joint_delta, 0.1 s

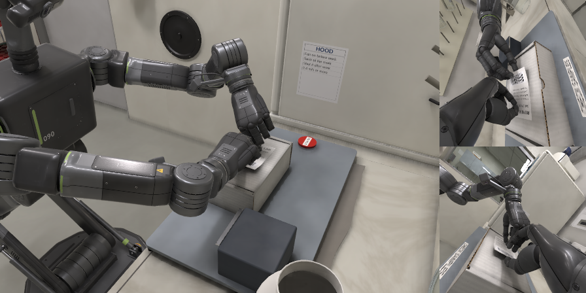R joints 118 15 -127 55 27 55 84, 622 46 1036, 4 64 -77, 5 76 64, 16, tips 15 30 125, 24 62 125, 6 61 125, -10 40 66, -21 40 59. L joints 85 28 -45 87 63 -84 -25, 629 133 1025, 38 18 -91, -47 88 -2, 0, tips 16 -42 122, 16 -57 124, 6 -44 72, -10 -40 63, -21 -39 57. Torso joints 203. Base. Camera 879 -537 1542, -38 71 -59, 89 46 -1

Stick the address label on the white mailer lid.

R530469476470424514587498t500501500i500499500m500499500r500500500l500499501 L495500496498499497499504t499508502i499497501m500500502r500500502l500500502 B500500500
